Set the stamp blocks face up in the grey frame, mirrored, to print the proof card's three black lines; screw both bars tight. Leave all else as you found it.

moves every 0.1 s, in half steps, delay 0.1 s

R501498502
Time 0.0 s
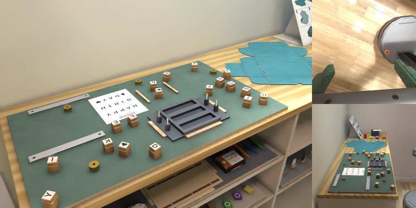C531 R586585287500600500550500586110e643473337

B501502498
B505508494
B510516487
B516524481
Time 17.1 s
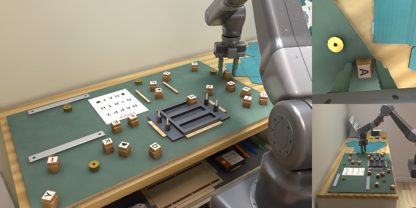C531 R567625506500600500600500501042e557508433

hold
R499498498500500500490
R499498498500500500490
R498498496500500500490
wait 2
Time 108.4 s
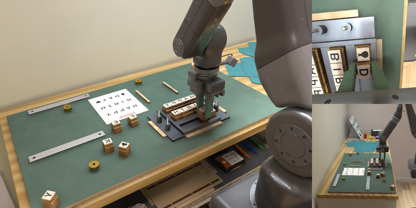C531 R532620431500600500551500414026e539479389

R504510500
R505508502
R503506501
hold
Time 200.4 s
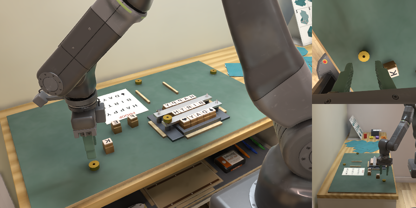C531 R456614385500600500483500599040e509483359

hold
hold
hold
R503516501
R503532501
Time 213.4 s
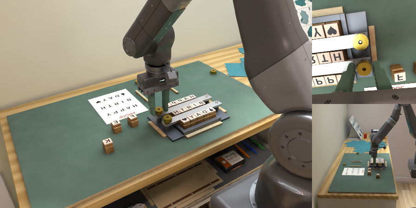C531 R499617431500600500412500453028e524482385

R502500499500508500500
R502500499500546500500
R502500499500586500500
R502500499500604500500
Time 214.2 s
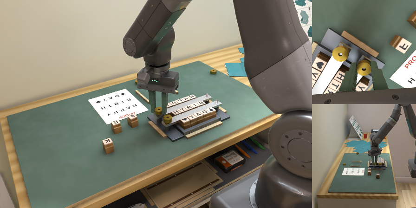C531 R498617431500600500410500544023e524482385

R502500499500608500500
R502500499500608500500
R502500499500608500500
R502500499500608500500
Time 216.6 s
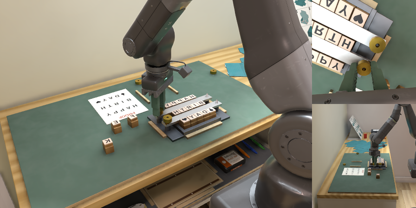C531 R498617431500600500452500412023e524482385

hold
R502500499500500500510
R502500499500500500508
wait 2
R502500499500492500500
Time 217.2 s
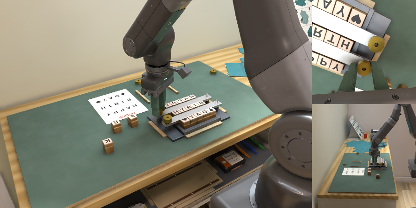C531 R498617431500600500450500413033e524482385

R502498499500454500500
R502498499500412500500
R501498497500394500500
R501498497500390500500
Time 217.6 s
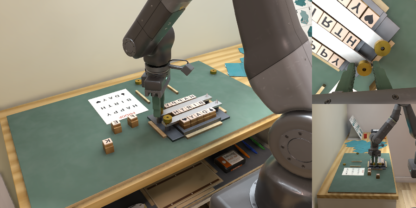C531 R499617431500600500482500402031e524482386

R502498499501390502500
R502500499501390502500
R502500499500390500500
R500498500500390500500
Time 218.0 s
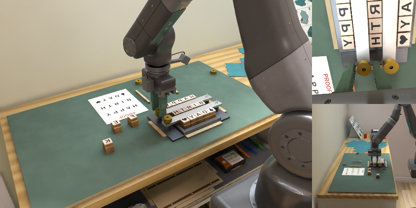C531 R499617431500600500561500421031e524482385

R500498500500390500500
R502498499500390500500
R501500497500390500500
R501500497500390500500
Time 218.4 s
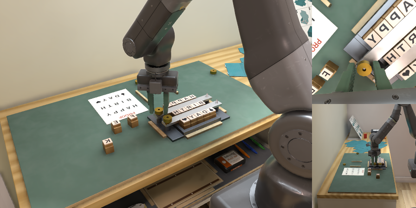C531 R498617431500600500600500492031e524482386

R502498499500390500500
R502498499500390500500
R502498499500390500500
R504500498500388500500
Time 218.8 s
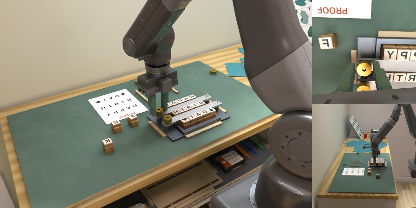C531 R498617431500600500573500568031e524482386

R502500499500390500500
R502498499500390500500
R501498497501390502500
R501498497501390502500
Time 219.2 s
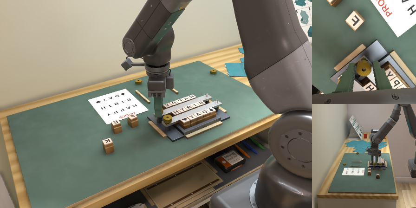C531 R498617431500600499499501600031e524482386

R502498499500390500500
R502498499500390500500
R502500499500390500500
R502500499500390500500
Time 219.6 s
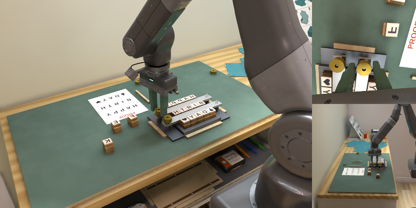C531 R498617431500600499425500566031e524482386

R502500499500390500500
R502498499501390502500
R502498499501390502500
R502498499500396500500
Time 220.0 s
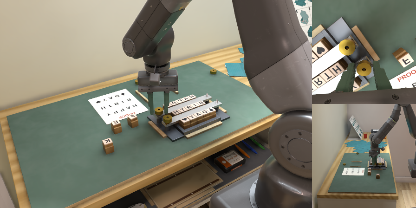C531 R498617431500600500401500489031e524482386

R501500497500436500500
R501500497500478500500
R502498499
R502498499500500500468
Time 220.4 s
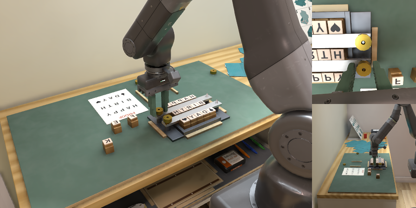C531 R498617431500600500418500443031e524482386

R502498499
hold
hold
R502498499500508500500
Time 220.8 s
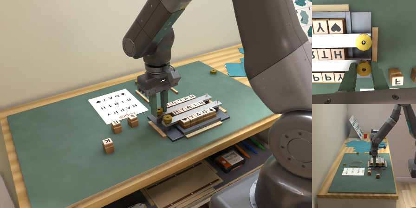C531 R498617431500600500418500443025e524482386

R502498499500546500500
R502498499500588500500
R502498499500606500500
R502498499500610500500
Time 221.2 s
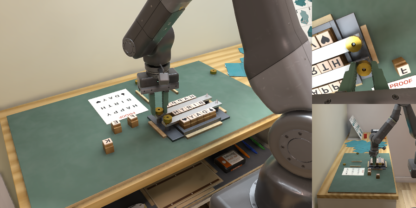C531 R498617431500600500403500474025e524482386

R502498499500610500500
R502498499500610500500
R502498499502610499500
R502498499500610500500
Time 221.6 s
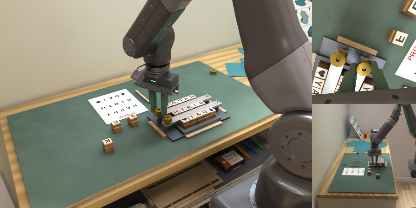C531 R498617431500600500422500562025e524482386

R502498499500610500500
R502498499500612500500
R502498499500612500500
R502498499500610500500
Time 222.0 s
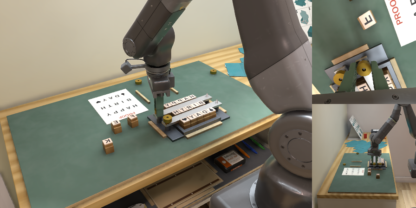C531 R498617431500600500494500600025e524482386

R502498499500610500500
R502498499500610500500
R502498499500610500500
R502498499500610500500
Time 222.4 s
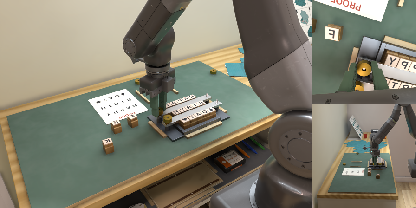C531 R498617431500600500570500572025e524482386

R502498499500610500500
R502498499500610500500
R501498497500610500500
R501498497500612500500
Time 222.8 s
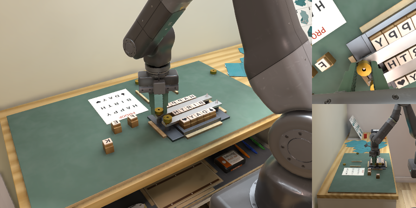C531 R498617431500600500600500497025e524482386

R501498497500612500500
R502498499500610500500
R502498499500610500500
R502498499500610500500
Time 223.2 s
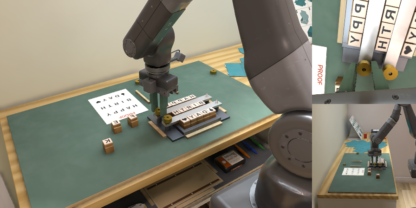C531 R499617431500600500564500423025e524482385

R502498499500610500500
R501498497500610500500
R502498499500610500500
R502498499500604500500
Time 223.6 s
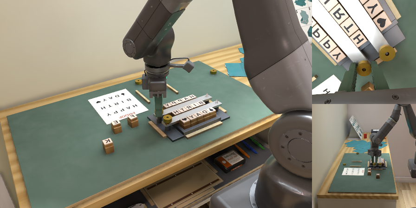C531 R499617431500600500487500401025e524482385

R502498499500564500500
R502498499500522500500
hold
hold
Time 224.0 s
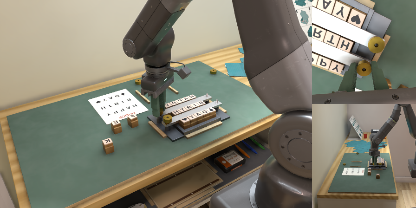C531 R499617431500600500450500414025e524482386

R502498499500500500510
R502498499500500500507
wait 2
R502498499500492500500
R501500497500456500500
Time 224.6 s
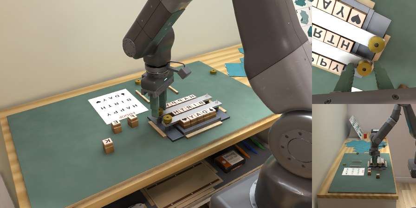C531 R499617431500600500450500413032e524482386

R501500497500416500500
R502498499500398500500
R502498499500396500500
R502498499500394500500
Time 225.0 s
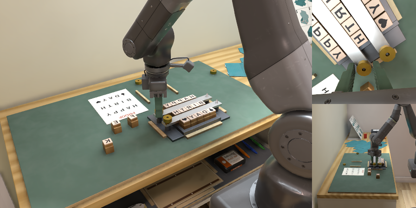C531 R498617431501600500500500400032e524482385

R502500499500394500500
R502500499500394500500
R502498499498394501500
R499498498498394501500
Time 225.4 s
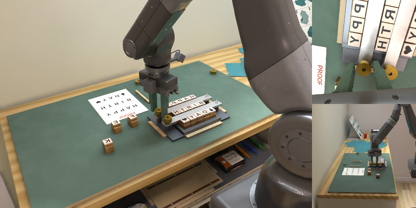C531 R499618431500600500578500438032e524482385

R500498500500396500500
R502500499500396500500
R503500496500394500500
R501498497500394500500
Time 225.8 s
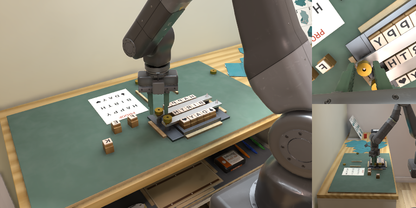C531 R498617431500600500599500512032e524482386

R502498499500394500500
R502498499500394500500
R502500499500394500500
R502498499500394500500
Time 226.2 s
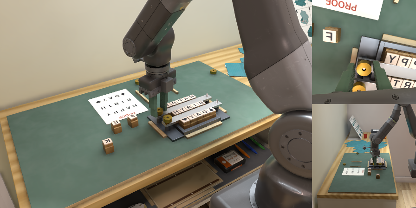C531 R498617431500600500560500580032e524482386

R502498499500396500500
R502498499500396500500
R502500499500394500500
R502500499500394500500
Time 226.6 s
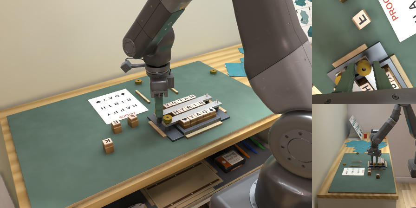C531 R498617431500600500485500599032e524482386

R501498497500402500500
R501498497500438500500
hold
hold
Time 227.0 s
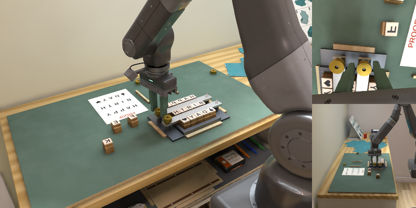C531 R498617431501600500434500575032e524482386

R502498499500500500468
hold
hold
hold
hold
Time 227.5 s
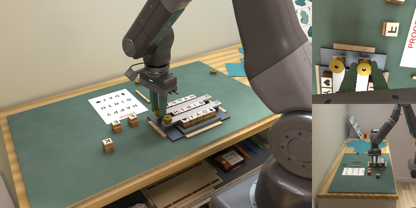C531 R498617431501600500433501575024e524482386

hold
R502500499501546502500
R502500499501592502500
R502500499501608502500
R502500499501610502500
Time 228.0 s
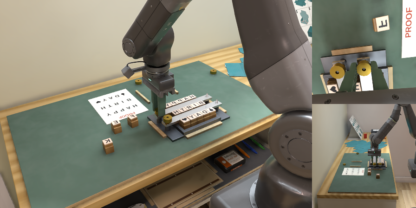C531 R498617431500600500462501593023e524482386

R502500499500610500500
R502500499500608500500
R502500499500608500500
R502500499500610500500
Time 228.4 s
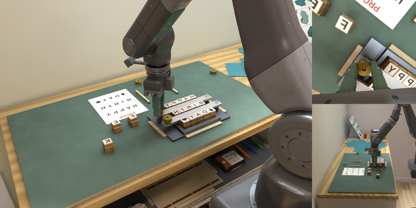C531 R498617431500600499542501591023e524482386

R502500499502610499500
R502500499502610499500
R502500499500610500500
R502500499500608500500
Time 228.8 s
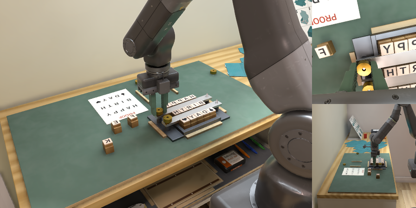C531 R498617431500600500592500540023e524482386

R502500499500608500500
R502500499500610500500
R502500499500612500500
R501500497500606500500
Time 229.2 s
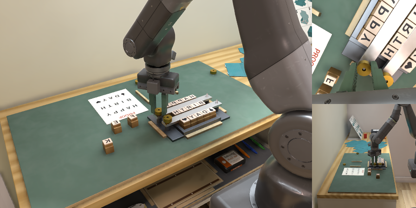C531 R498617431500600500588500452023e524482386

R501500497500570500500
R502500499500530500500
R502500499500512500500
hold
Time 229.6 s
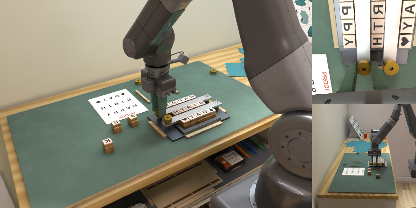C531 R498617431500600500556500417024e524482386

hold
R502500499500506500510
R502500499500506500508
hold
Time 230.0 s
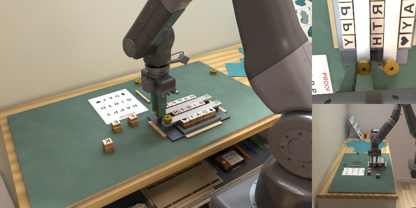C531 R498617431500600500555500417024e524482386

hold
hold
hold
hold
hold
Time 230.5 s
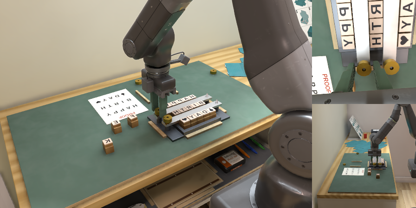C531 R498618431500600500553500415032e524482386

R499478503500498500507
R497460512500490500500
R491460537500468500500
R482468566500442500500
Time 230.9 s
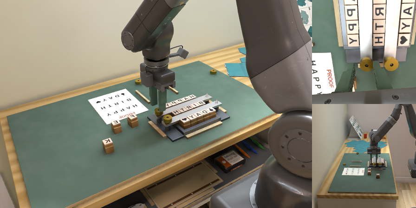C531 R498612433500600500558500419032e526481384

R479480581500426500500
R477492582500418500500
R477498582501416502500
R478498584501414502500
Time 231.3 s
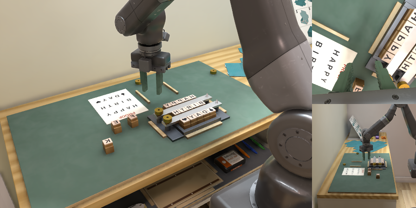C531 R493609451500600500593500463039e525485391

R478498584500414500500
R477500582502414499500
R475500583503414501500
R477498582501416502500
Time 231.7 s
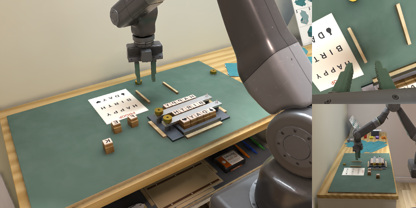C531 R488609470500600500596500527039e521493402

R477500582500416500500
R477502582500416500500
R477506582500418500500
R479512576503426501500
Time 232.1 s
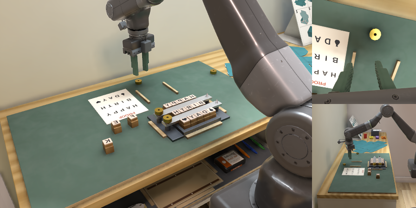C531 R482609488500600499562501579039e517504413

R484520556503452501500
R491522533501478502500
R496514515500492500500
hold
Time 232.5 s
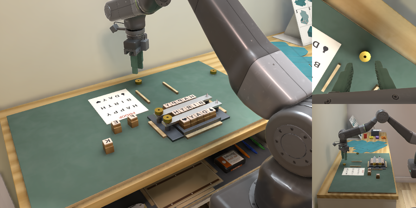C531 R480614499500600499535501594039e514515422

hold
hold
hold
hold
R501514497
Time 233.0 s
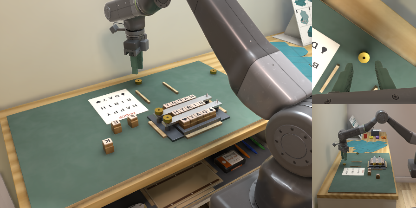C531 R479614500500600499535501594039e513516423

R501530497
R500542500
R500542500
R502538499
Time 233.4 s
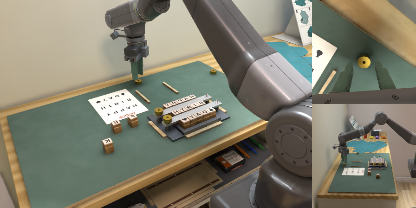C531 R479621500500600499535501594039e512519424

R501530497501500502461
R501516497
hold
R502500499
